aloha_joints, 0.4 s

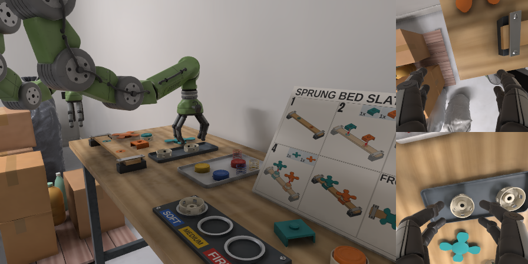R joints -6 13 40 53 130 134 -22, 577 -141 54, 0 0 -100, -93 37 0, 65, tips 18 -41 147, 18 41 147, -18 40 147, -18 -41 147. L joints 32 -27 68 76 112 157 143, 379 379 88, 0 0 -100, -47 -89 1, 126, tips 18 74 147, 18 -74 147, -18 -74 147, -18 74 147. Torso joints 706. Base. Camera -193 -935 347, 69 68 -24, 69 -72 -3
[0.550, -0.479, 1.184, 1.321, 1.954, 2.747, 2.489, 1.00, 0.018, 0.074, 0.147, 0.018, -0.074, 0.147, -0.018, -0.074, 0.147, -0.018, 0.074, 0.147, -0.113, 0.233, 0.696, 0.922, 2.268, 2.347, -0.376, 0.52, 0.018, -0.041, 0.147, 0.018, 0.041, 0.147, -0.018, 0.040, 0.147, -0.018, -0.041, 0.147, 0.706, 0.000, 0.000, 0.000]

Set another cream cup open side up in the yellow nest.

[0.550, -0.479, 1.184, 1.321, 1.954, 2.747, 2.489, 1.00, 0.018, 0.074, 0.147, 0.018, -0.074, 0.147, -0.018, -0.074, 0.147, -0.018, 0.074, 0.147, -0.111, 0.243, 0.628, 0.932, 2.324, 2.264, -0.322, 0.43, 0.018, -0.034, 0.147, 0.018, 0.035, 0.147, -0.018, 0.035, 0.147, -0.018, -0.035, 0.147, 0.706, 0.000, 0.000, 0.000]
